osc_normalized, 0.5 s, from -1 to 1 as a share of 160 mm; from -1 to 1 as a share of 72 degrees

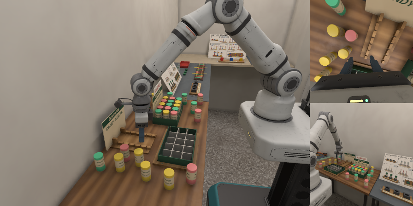R 616 193 103, 5 1 -100, 26 -97 0, 50. Base. Camera 441 801 569, 16 -88 -45, -99 -16 -4

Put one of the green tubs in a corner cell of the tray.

[0.615, 0.444, 0.010, 0.009, -0.028, 0.179, 0.09, 0.000, 0.000, 0.000]
